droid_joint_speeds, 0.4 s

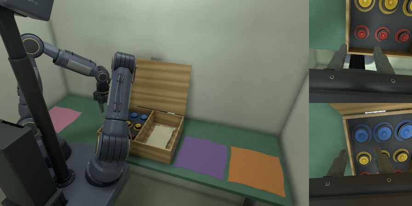R joints -29 51 -3 67 -16 72 33, 540 13 208, 0 1 -100, 1 -100 -1, 50. L joints -44 28 -9 109 -15 56 46, 358 13 206, 0 0 -100, 1 -100 0, 50. Torso joints 512. Base. Camera -415 -543 846, 79 29 -54, 34 -94 0

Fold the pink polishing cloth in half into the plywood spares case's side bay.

[0.00, 0.00, 0.00, 0.00, 0.00, 0.00, 0.00, 0.54, 0.00, 0.00, 0.00, 0.00, 0.00, 0.00, 0.00, 0.54, 0.000, 0.003, 0.290, 0.000]
